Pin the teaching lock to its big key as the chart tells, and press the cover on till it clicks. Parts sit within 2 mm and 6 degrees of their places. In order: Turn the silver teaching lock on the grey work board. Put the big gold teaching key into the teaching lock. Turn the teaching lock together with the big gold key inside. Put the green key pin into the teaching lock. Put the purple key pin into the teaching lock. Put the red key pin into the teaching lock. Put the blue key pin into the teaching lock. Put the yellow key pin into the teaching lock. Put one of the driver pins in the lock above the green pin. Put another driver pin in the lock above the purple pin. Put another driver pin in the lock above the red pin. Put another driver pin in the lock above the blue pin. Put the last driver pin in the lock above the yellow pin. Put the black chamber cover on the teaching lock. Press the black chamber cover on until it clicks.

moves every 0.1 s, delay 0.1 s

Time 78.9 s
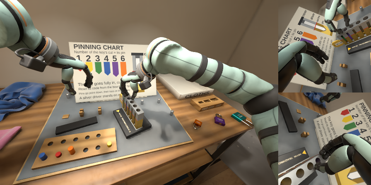C534 R496561334500600505418497557016t511524604i518554605m504552605e585535302 L459548322500600503449502414036t513485605i518436605m503436606e395534257 E484517

hold
Rt500501500
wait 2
R500491498t501495500i500506500m500507500
R500485498t501494500i500507500m500509500
R500483499m500507500
R500484499
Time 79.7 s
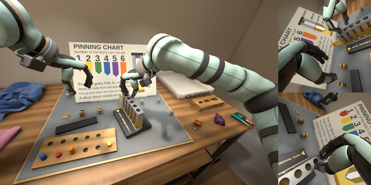C534 R496557334500600505418497557024t512521604i518558605m504558605e584533302 L459548322500600503449502414036t513485605i518436605m503436606e395534257 E484517

R500490499
hold
R500498499
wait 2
Rt500496501i499505501m500497498
Rt500487502i498514502m500485488
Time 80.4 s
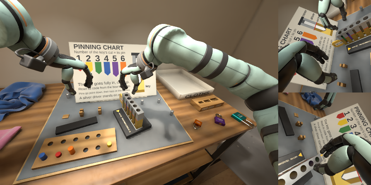C534 R496554334500600505418497557028t512519604i518559605m504559605e584532302 L459548322500600503449502414036t513485605i518436605m503436606e395534257 E484517

Rt500478500i496523500m501480475
Rt501476498i496523497m502482464
Rt501482497
hold
Rm500499495
